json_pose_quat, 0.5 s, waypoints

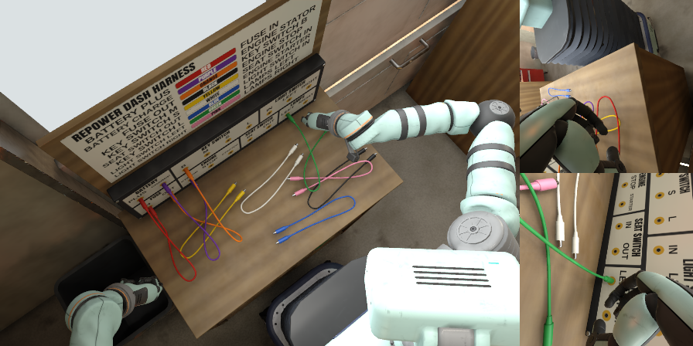R 530 -254 66, 33 -46 -82, 74 67 -8, 10, tips 15 23 91, 15 56 92, 6 36 62. L 445 343 144, 60 3 -80, 52 74 42, 10, tips 14 -23 90, 14 -56 91, 5 -36 63. Base. Camera 242 160 1075, 25 -18 -95, -60 -80 0
{"right": {"position": [0.530, -0.254, 0.066], "rotation": [0.255, 0.376, 0.877, -0.155], "gripper": 0.010, "thumb": [0.015, 0.023, 0.091], "index": [0.015, 0.056, 0.092], "middle": [0.006, 0.036, 0.062]}, "left": {"position": [0.445, 0.343, 0.144], "rotation": [0.291, 0.337, 0.886, 0.127], "gripper": 0.010, "thumb": [0.014, -0.023, 0.090], "index": [0.014, -0.056, 0.091], "middle": [0.005, -0.036, 0.063]}, "base": [0.000, 0.000, 0.000]}

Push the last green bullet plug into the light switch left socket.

{"right": {"position": [0.513, -0.285, 0.047], "rotation": [0.252, 0.568, 0.759, -0.195], "gripper": 0.011, "index": [0.015, 0.057, 0.092]}, "left": {"middle": [0.005, -0.037, 0.063]}}
